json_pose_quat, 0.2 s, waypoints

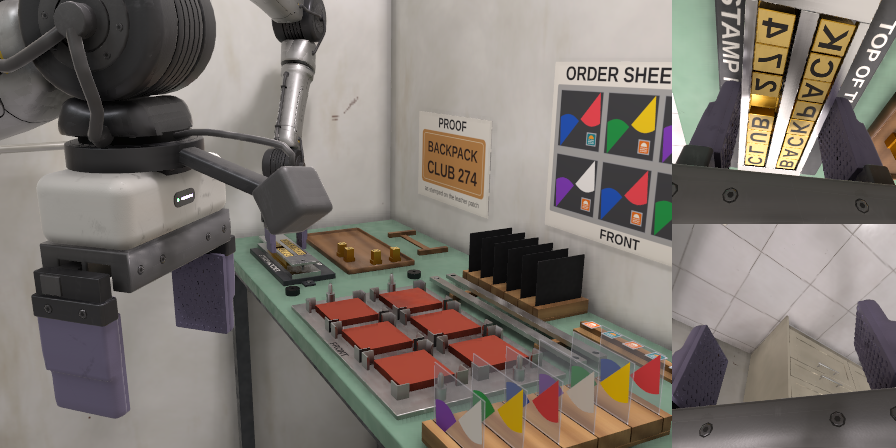R 410 -485 1170, 0 0 -100, 0 -100 0, 94. L 46 469 930, 1 -1 -100, 73 68 0, 58. Base. Camera 626 -766 1326, -34 91 -25, 94 35 -2
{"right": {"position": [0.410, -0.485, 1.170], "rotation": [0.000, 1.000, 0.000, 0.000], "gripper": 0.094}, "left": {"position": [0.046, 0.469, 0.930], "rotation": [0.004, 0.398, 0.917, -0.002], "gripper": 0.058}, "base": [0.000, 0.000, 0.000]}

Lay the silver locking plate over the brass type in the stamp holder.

{"left": {"position": [0.046, 0.469, 0.923], "gripper": 0.048}}
